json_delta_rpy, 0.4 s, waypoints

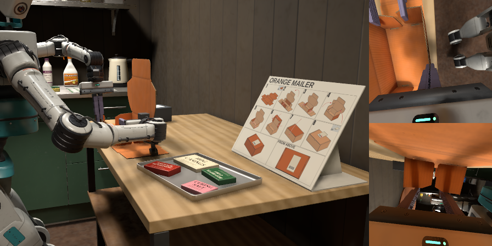R 458 -143 911, 11 99 -4, -99 11 0, 69. L 392 21 886, 0 -17 -98, -99 11 -2, 3. Base. Camera -114 -1413 1169, 53 83 -19, 84 -54 0

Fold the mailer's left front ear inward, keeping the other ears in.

{"right": {"position": {"x": -2.9, "y": 0.6, "z": -8.7}, "rotation": {"roll": -0.6, "pitch": 0.3, "yaw": -0.1}, "grip": 0.55}, "left": {"position": {"x": 0.6, "y": -0.3, "z": 0.0}, "rotation": {"roll": 0.0, "pitch": 0.2, "yaw": 0.2}, "grip": 0.25}, "base": {"forward": -0.1, "left": 0.0, "turn_left": 0.0}}
